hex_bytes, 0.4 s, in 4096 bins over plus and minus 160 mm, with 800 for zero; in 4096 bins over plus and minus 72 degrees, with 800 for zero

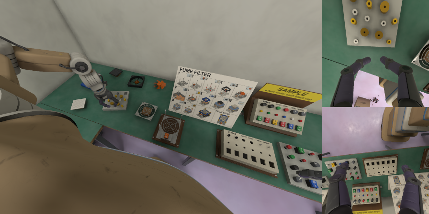R 441 331 -18, 0 100 0, -88 0 47, 126, tips 0 -74 146, 0 74 147. L -314 556 398, 0 100 7, 99 -1 12, 22, tips 0 20 146, 0 -19 146. Base. Head 28 55. Camera 644, 0 82 57, 100 0 0

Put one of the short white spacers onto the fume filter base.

7FC8018018008008000008008008008008008009A358D8FF80B7FC791D35800800800800800800800800800800800
